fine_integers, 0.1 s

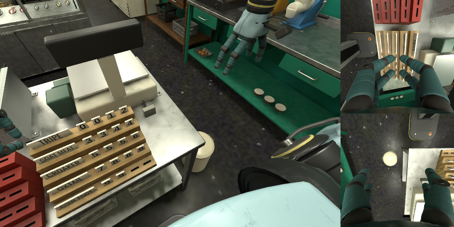R 375 -428 339, 0 0 -100, 0 100 0, 112, tips 19 -66 131, 19 66 131, -19 66 131, -19 -66 131. L 409 169 327, 21 0 -98, 98 0 21, 10, tips 19 13 131, 19 -13 131, -19 -13 131, -19 13 131. Base. Head -30 51. Camera 119 -44 598, 55 -31 -78, -50 -87 0
37529,-42793,33879,2,-31397,-70,11170,1858,-6584,13116,1857,6569,13121,-1857,6569,13121,-1857,-6568,13122,40875,16905,32723,21145,21077,2171,999,1856,1296,13105,1857,-1323,13091,-1857,-1322,13091,-1857,1297,13115,0,0,0,-5216,8848

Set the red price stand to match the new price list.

37519,-42626,33950,-1,-31392,-16,11170,1858,-6583,13117,1857,6567,13123,-1857,6567,13123,-1857,-6567,13123,40886,17047,32700,21127,21068,2142,1012,1856,1318,13112,1857,-1347,13084,-1857,-1347,13084,-1857,1354,13081,176,-1277,-95,-5214,8848
